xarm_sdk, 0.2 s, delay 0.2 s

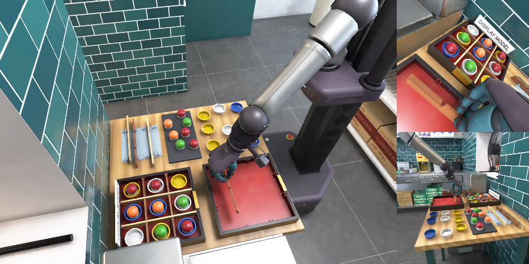R 515 396 87, -21 -2 -98, 96 19 -21, 0, tips 15 39 124, 21 55 125, 4 54 125, -12 52 122, -27 52 109. Base. Camera 659 815 831, -8 -64 -77, -99 13 0
arm.set_servo_cartesian([514.9, 396.5, 87.3, -167.9, -1.3, 100.8])
arm.set_gripper_position(3)
arm.move_thumb(15.3, 38.9, 124.1)
arm.move_index(21.1, 54.7, 125.2)
arm.move_middle(3.7, 53.7, 124.9)
arm.move_ring(-12.1, 52.2, 121.6)
arm.move_little(-27.2, 51.8, 109.5)
base.move(0.0, 0.0, 0.0)

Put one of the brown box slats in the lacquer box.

arm.set_servo_cartesian([489.7, 425.6, 74.6, -164.8, -1.7, 100.8])
arm.set_gripper_position(5)
arm.move_thumb(16.0, 51.6, 119.8)
arm.move_index(20.4, 46.1, 121.8)
arm.move_middle(3.9, 51.3, 123.9)
arm.move_ring(-11.8, 50.9, 120.7)
base.move(0.1, 0.0, 0.0)
